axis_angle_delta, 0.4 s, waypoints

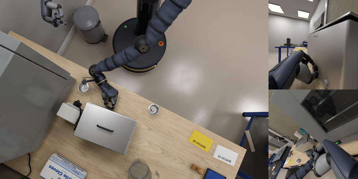R 428 -195 324, 5 96 -27, 97 -12 -23, 0, tips 21 44 81, 18 48 125, 6 44 74, -10 40 66, -22 39 60. L 675 125 36, 73 40 -55, 9 -86 -50, 13, tips 16 -28 124, 15 -67 125, 7 -45 62, -10 -43 56, -22 -42 51. Camera 651 264 1112, -12 -6 -99, -45 89 0

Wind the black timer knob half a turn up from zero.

right position: 0.0 0.0 0.0; thumb: 0.0 0.0 0.0; index: -0.1 0.0 0.0; middle: 0.0 0.0 0.1; ring: 0.0 0.0 0.1; little: 0.0 0.0 0.0
left position: 0.0 0.2 -0.1; rotation: -1.00 -0.09 0.00 17.4; gripper: 2.0; thumb: -0.1 0.6 0.1; index: 0.0 -0.4 0.0; middle: -0.1 0.2 1.1; ring: 0.0 0.2 0.8; little: 0.0 0.2 0.5
